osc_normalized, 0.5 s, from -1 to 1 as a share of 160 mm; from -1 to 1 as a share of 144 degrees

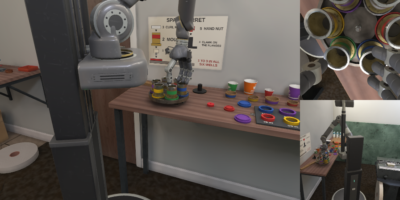R 346 323 140, -12 -8 -99, 82 55 -15, 79, tips 0 -53 176, 30 46 177, 0 50 178, -30 46 177. Base. Camera 115 -693 458, 8 92 -39, 100 -9 -1

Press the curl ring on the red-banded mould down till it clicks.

[0.000, -0.001, 0.170, 0.000, 0.000, 0.000, -0.05, 0.000, 0.000, 0.000, 0.000, -0.016, -0.006, 0.000, 0.000, 0.000, 0.000, -0.022, -0.006, 0.000, 0.000, 0.000]
